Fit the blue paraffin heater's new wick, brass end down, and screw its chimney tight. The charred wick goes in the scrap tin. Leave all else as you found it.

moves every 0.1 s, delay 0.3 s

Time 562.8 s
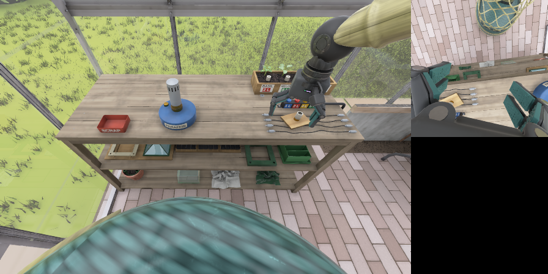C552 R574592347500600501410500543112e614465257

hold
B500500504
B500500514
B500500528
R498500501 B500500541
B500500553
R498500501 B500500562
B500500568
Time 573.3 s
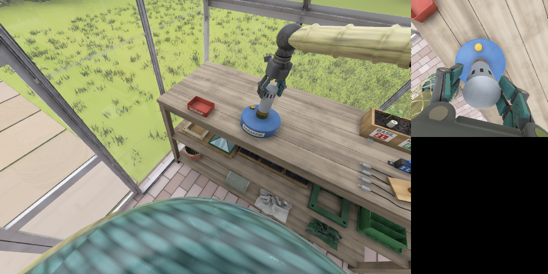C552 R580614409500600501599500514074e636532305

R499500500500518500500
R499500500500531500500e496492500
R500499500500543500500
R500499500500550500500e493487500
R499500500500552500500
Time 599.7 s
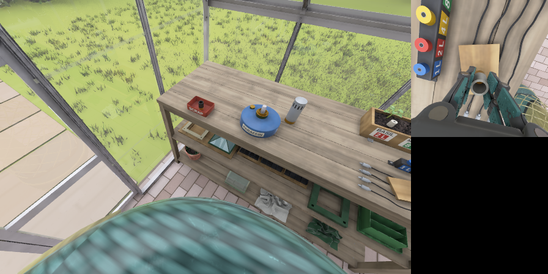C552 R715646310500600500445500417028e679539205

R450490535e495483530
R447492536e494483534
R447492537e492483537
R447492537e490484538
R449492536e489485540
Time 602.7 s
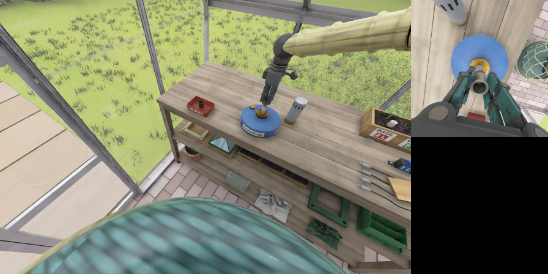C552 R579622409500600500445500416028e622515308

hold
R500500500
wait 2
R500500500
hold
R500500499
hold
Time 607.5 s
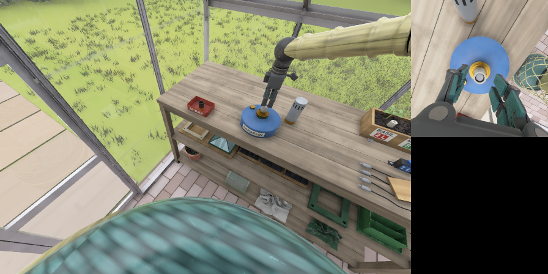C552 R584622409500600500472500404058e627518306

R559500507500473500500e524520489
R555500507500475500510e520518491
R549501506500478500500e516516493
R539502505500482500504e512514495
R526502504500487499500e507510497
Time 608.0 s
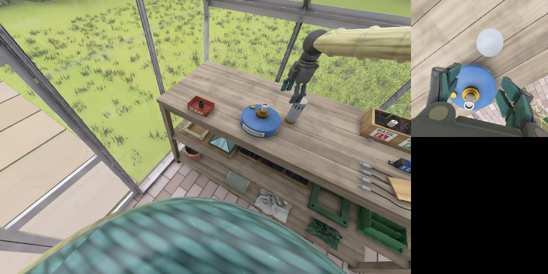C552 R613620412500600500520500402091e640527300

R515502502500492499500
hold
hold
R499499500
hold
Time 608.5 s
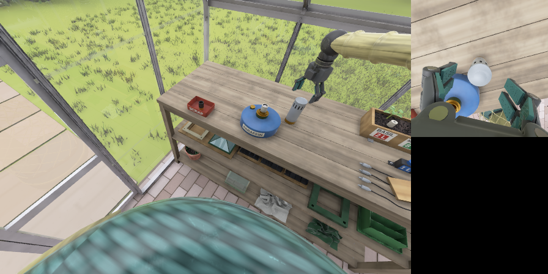C552 R627621413500600499540500409096e644533298

hold
R500509500501500500488
R499520500501500499483
R499529500
R499532500
R500528499
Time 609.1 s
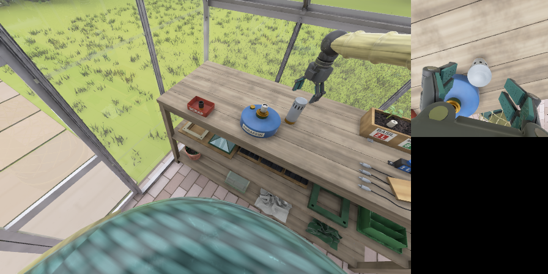C552 R627624413500600500540500408085e644534299

R500520499e502512503
R499511500
hold
hold
R500499499500500500467
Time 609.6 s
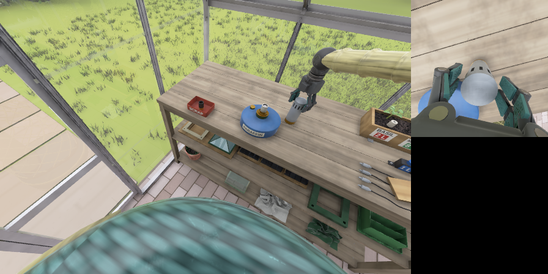C552 R627638413501600500540500408079e644540301

hold
hold
hold
hold
hold
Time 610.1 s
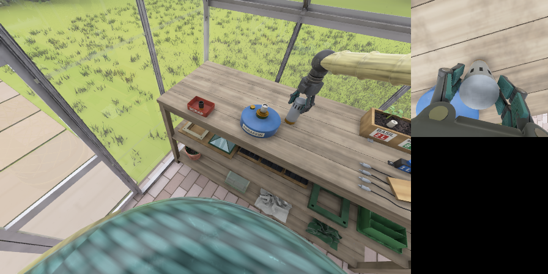C552 R627638413501600500540500408056e644540301

R499491500500496500500
R499482500500492500500
R500468500500487500500
R499458500500482500500e502486492
R498448500500477500500e501483492
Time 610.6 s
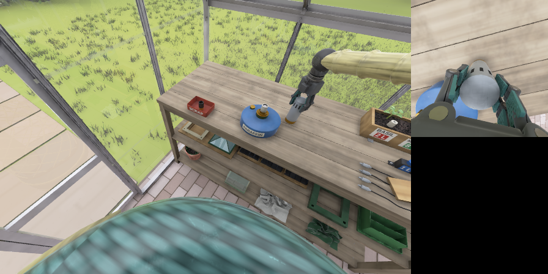C552 R626635413501600500546500411056e644538300

R495445499499474500500e499482493
R485447498499471500500e497482495
R473453497500469500500
R457467495500469500500
R446481494499471500500
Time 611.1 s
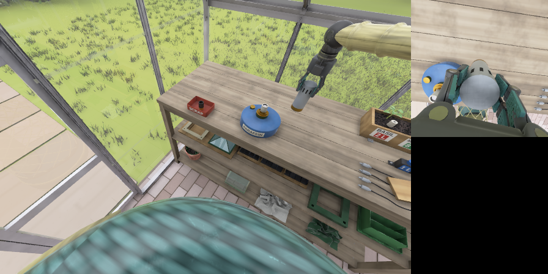C552 R622606412501600500583500445056e644529296

R440494493499473500500e488495509
R440499494500476500500e488499511
R447502494500480500500e488500511
R455501494500483500500
R469500496500488501500
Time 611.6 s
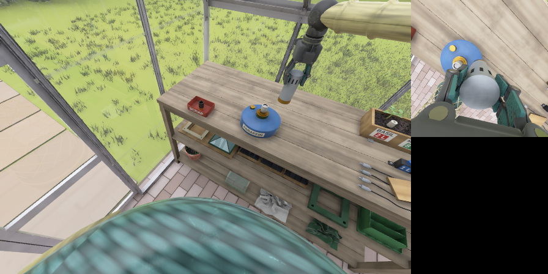C552 R596599410501600500599499489056e638523299

R482500498500493501500
R492500499500497501500
R496500499500498500500
hold
R498499500
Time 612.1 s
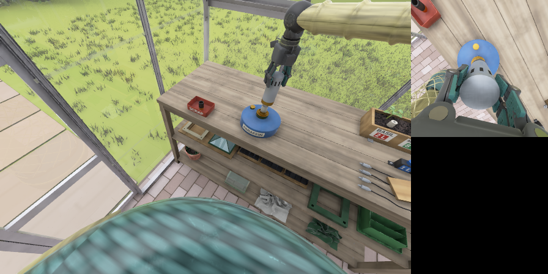C552 R580599408501600501600499509056e634522302

hold
hold
hold
R500505499
R501512499
R501518500
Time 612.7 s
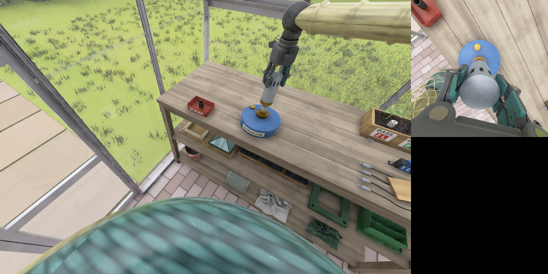C552 R580599408501600501599499510056e634522303

R500521500e504513503
R499520500e504513503
R500518500
R500513500
R500509499500501500500
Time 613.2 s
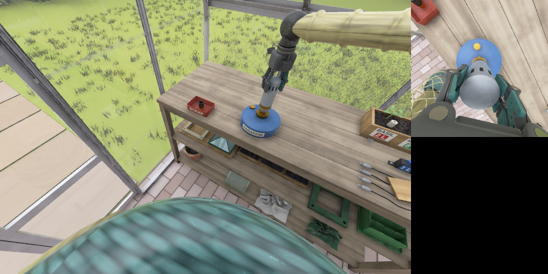C552 R580608408501600500599499510056e635527304

R500505500500506500500
R500504500500512500500
R499502500500518500500
R499501500500523500500e498497500
R499500500500526500500
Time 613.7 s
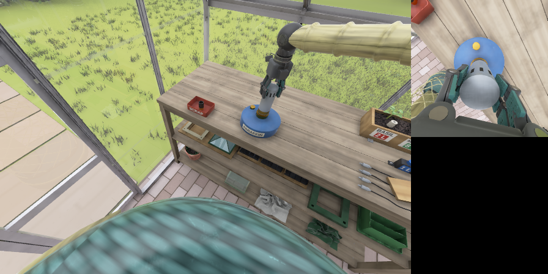C552 R580614408501600500600499504056e634528305

R500500500500526500500
R500500500500523500500
R500500501500520500500
R500500501500512500500
hold
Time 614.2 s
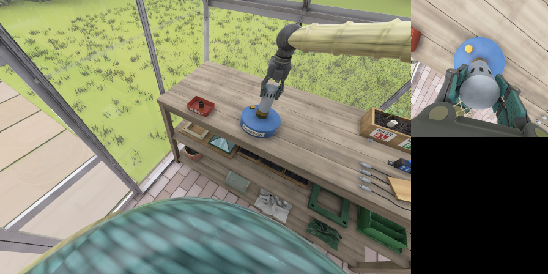C552 R580615408501600500592499461056e633525305

hold
R500501500501511500500e501501500
R500501499500524500500
R500501499500536500500
R500501500500546500500e492487499
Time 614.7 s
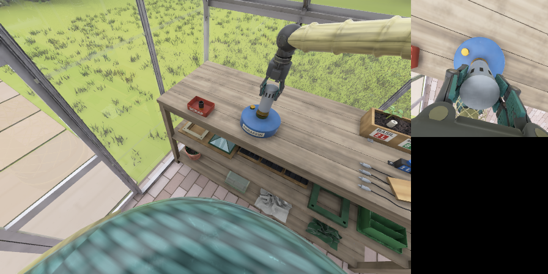C552 R580615408501600500584499446056e632524305

R500501500500551500500
R500501500500553500500e489485500
R500502500500553500500
R500502500500552500500
R500502499500552500500e485483500
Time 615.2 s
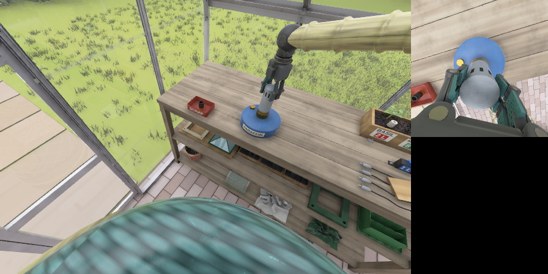C552 R580615408500600500520500402056e627517305

R501502499500552499500
R501502499500552499500e482483501
R501502499499552500500
R501502499499552500500
R501502499499553500500e476482503
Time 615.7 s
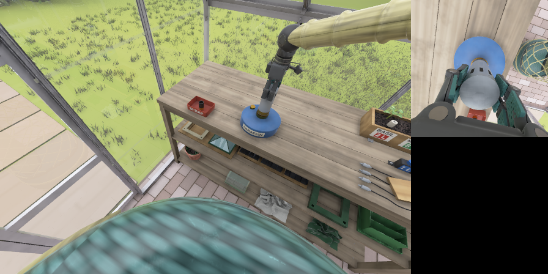C552 R580615409499600501422500437056e619507305

R501502499499553500500
R501502499499552500500e473484503
R501502499499552500500
R501502499499552500500e470486503
R502502498499553500500
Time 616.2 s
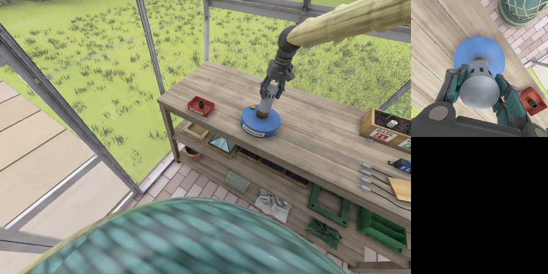C552 R580615409499600502402499522056e606497306

R502502498499553500500e467488504
R502502498499552499500
R502502498499552499500e464491505
R502502499499552499500
R502502499499552499500
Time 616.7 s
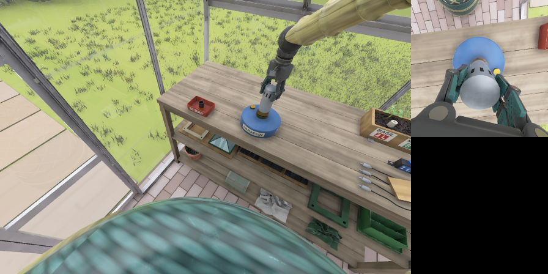C552 R580615408499600502474498597056e589490308

R502502499499552499500e461497506
R502502499498551499500
R502502499498541499500
R502502499499530499517
R502502499499516500500
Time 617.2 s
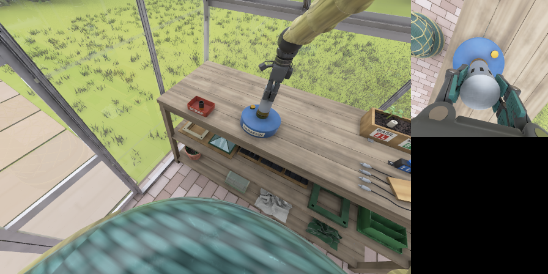C552 R580615408500600502558498581056e570487310

R501502499499505500500
R500500500
R499499500500498499500
R499500500500488499500e510499499
R500500499500477500500
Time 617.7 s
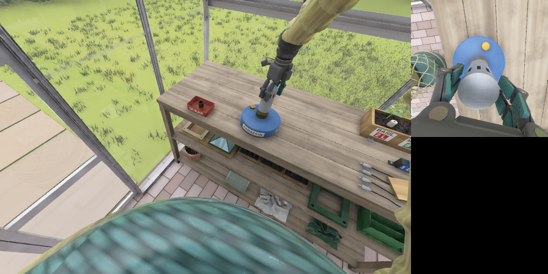C552 R580616408500600501584500554073e563487311

R501500500500463500500
R500500500500453500500
R498500500500449500500
R499500500500447500500e539506496
R500500499500447500500
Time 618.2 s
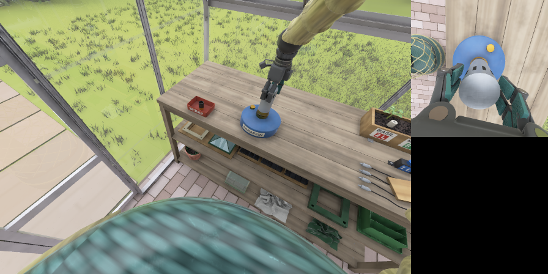C552 R580616408501600501546499589073e573487310

R500500499500448500500
R499500500499448500500e537512497
R499499501499448500500
R500500500500447500500
R500500499500448500500e531516497
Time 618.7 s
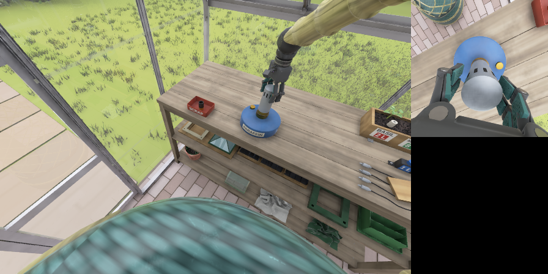C552 R580616408500600501459499591073e593492308

R499500499500448500500
R499500500500448500500
R499500500500447500500e527519499
R499500500500447500500
R500500500500448500500
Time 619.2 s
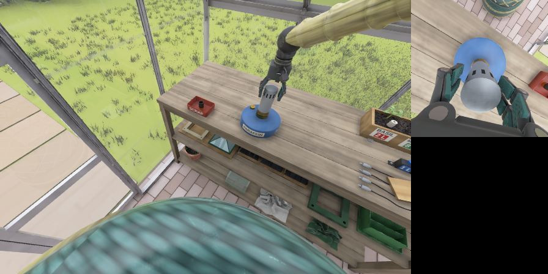C552 R580616408500600501401500515073e609500306

R499500500500448500500e521519499
R499500500500448500500
R500500500500448500500
R500499500500447500500e516519500
R499500500500449500500
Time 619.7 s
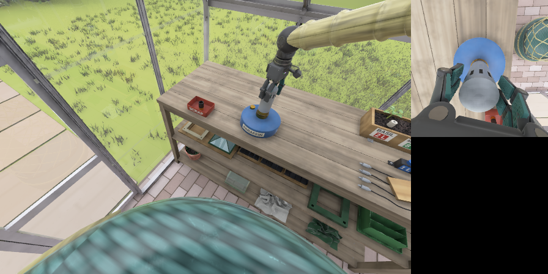C552 R580616408500600500434500425073e622510305

R499500500500459500500
R499500500500471500500e507510501
R499500500500484500500
hold
hold
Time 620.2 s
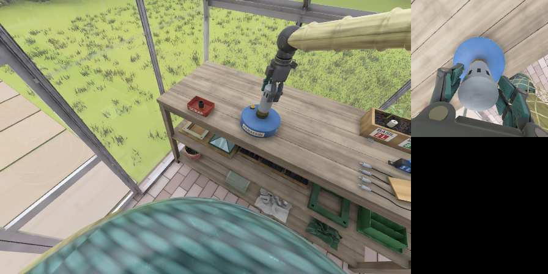C552 R580616408500600500516500401073e628518305

hold
R500499500500500500491
R499500501500500500472
R499500501
hold
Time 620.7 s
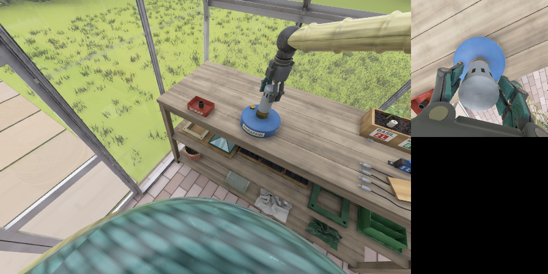C552 R580616408500600500525500403073e629519305

hold
R499500500500502500500
R499500500500511500500
R499500500500522500500
R499501500500535500500e492490500
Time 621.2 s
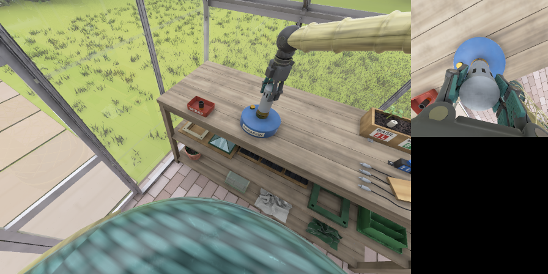C552 R580616408500600500524500403056e628519305

R500501500500545500500
R500501500500549499500e486484501
R500501500500551499500
R500501500500550500500
R500501500500550500500e481484501
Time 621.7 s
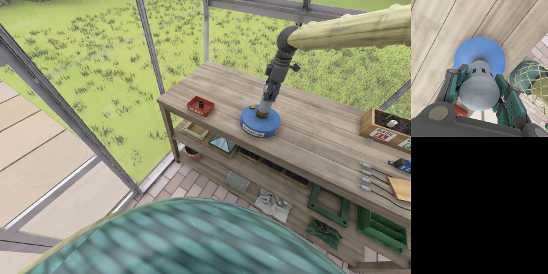C552 R580616409500600500457500410056e623512306

R500501500500550499500
R500501500499550499500e478484502
R500501500499551500500
R500501500500551500500
R500501500500550499500e474485503
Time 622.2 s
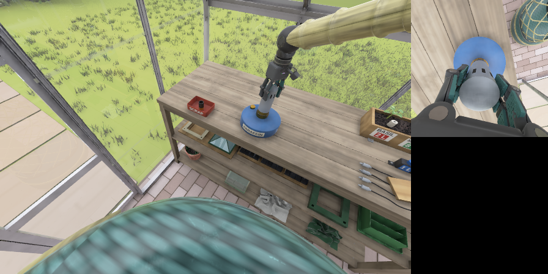C552 R580616408500600501402500482056e613503306

R501501500500550499500
R501501500500550499500
R501501500500550499500
R501502500499550499500e469489504
R501502500499549499500
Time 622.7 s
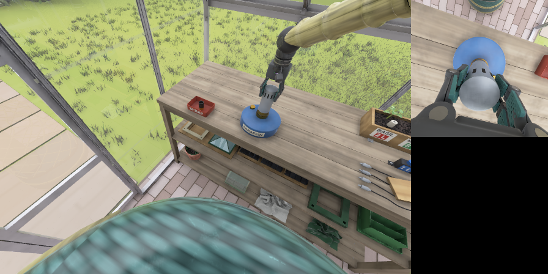C552 R580616408500600501429499570056e599494307

R501502500499541499500
R502501500499532499500
R502501500499528499500e481497502
R502501499499528499500
R502501499499529499500
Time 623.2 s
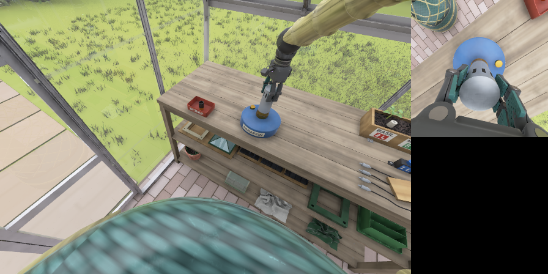C552 R580616409499600501502499600056e584489309

R502501500499529499500
R502501500499528499500
R501501500500527499500e483499503
R502501500500518499500
hold
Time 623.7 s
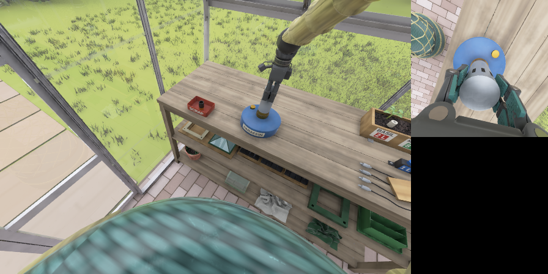C552 R580616408499600500551500586056e574488310

hold
R501500500500500500500
hold
hold
hold
R500500500
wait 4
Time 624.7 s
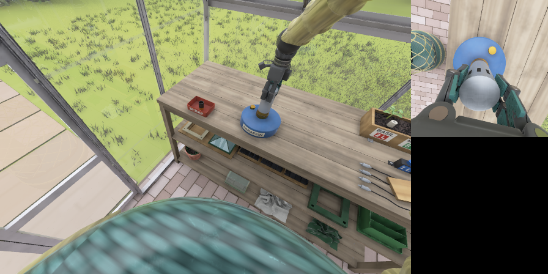C552 R580616408500600500563500578055e572488311

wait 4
R500500500500500500523
hold
hold
hold
R500496500500501500505
R501488500500502499500
R501476499500502499512
R500462499
